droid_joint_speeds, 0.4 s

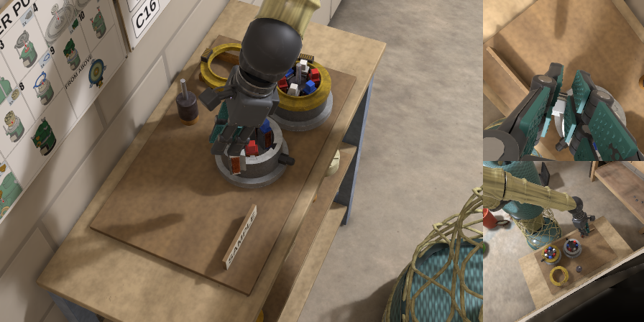R joints 144 11 44 117 -68 -39 66, 660 67 200, 34 10 -94, 30 -95 0, 13. Torso joints 557. Camera 489 718 1105, 13 -56 -82, -99 -15 -5

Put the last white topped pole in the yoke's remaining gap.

[0.25, -0.02, -0.17, 0.18, 0.08, -0.04, 0.62, 0.93, 0.001]
